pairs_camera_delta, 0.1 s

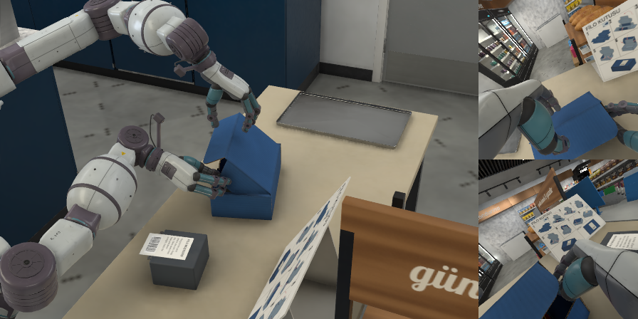R -46 56 1616, 85 21 48, 32 53 -79, 1, tips 22 46 154, 30 70 155, 6 66 153. L -23 -98 1653, -2 81 58, -99 -9 10, 61, tips 21 -17 154, 30 -99 155, 6 -99 155. Base. Camera 1084, -4 -82 -57

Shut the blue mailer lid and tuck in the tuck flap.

R: position x=+1 y=+0 z=+0 rotation rx=+0.0 ry=-0.4 rz=+0.0 grip=-1 thumb thumb_x=+1 thumb_y=+9 thumb_z=-3 index index_x=-1 index_y=-9 index_z=-3 middle middle_x=+0 middle_y=+0 middle_z=+1 | L: position x=+0 y=+16 z=+13 rotation rx=+0.0 ry=+0.6 rz=-0.8 thumb thumb_x=+0 thumb_y=+0 thumb_z=+0 index index_x=+0 index_y=+0 index_z=+0 middle middle_x=+0 middle_y=+0 middle_z=+0 | base forward=+0 left=+0 turn_left=+0.0
